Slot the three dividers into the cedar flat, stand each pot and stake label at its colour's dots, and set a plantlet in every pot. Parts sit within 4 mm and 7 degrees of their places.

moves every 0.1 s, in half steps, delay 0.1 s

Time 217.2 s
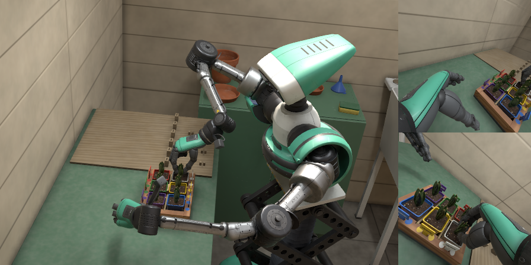C531 R502750598484599495401484498010t515531624i525559626m505553625r490543556l478542551e516684681 L475746533528572563591500459096t515512623i521394624m504394625r487393622l472396602e563727507

Rt500494500i500507500m500508500r500499501l500499501
Rt500489500i500511500m500516501r501497503
Rt500492500r500498506l501498505
Rt500497500l501499504
R502496501m501503500r500500503
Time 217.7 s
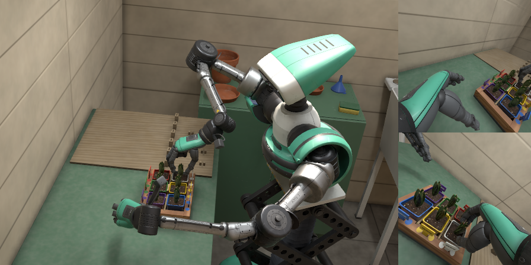C531 R502750598484599495401484498033t514521624i524570626m506569626r490540560l478540554e516684681 L475746533528572563591500459096t515512623i521394624m504394625r487393622l472396602e563727507

R502480501r500500502l501499503
R500462500r500500502
R500454500m500501500r500500502l501499503
R500450500r500500502l500500502
R500440500r500500502
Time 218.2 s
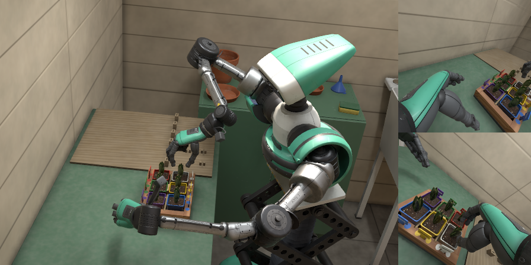C531 R502742598484599494401484498034t515522624i524571626m506571626r490540564l479538558e517682683 L475746533528572563591500459096t515512623i521394624m504394625r487393622l472396602e563727507

R500436500r500500502e516474511
R500440500e516474509
R500452500
R500472500
hold
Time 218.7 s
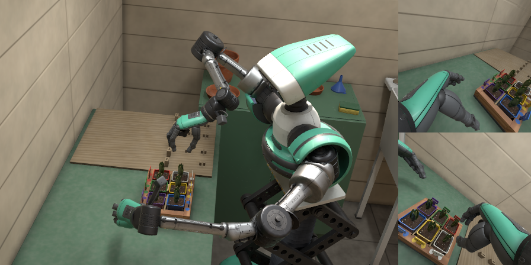C531 R502728598484599494401484498034t515522624i524571626m506572626r490540566l479539559e521676685 L475746533528572563591500459096t515512623i521394624m504394625r487393622l472396602e563728507

hold
hold
hold
hold
hold
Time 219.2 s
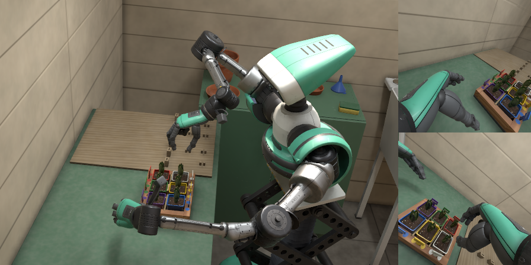C531 R502727598484599495401484498034t515522624i524571626m506572626r490540566l479539559e521676685 L475746533528572563591500459096t515512623i521394624m504394625r487393622l472396602e563727507

hold
hold
hold
hold
hold
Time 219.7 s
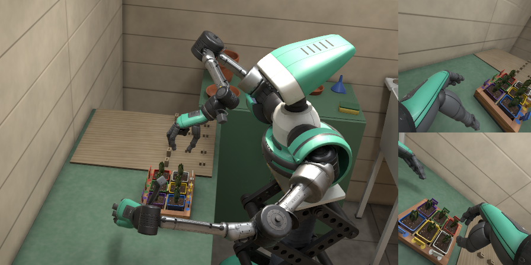C531 R502728598484599495401484498034t515522624i524571626m506572626r490540566l479539559e521676685 L475746533528572563591500459096t515512623i521394624m504394625r487393622l472396602e563727507

done
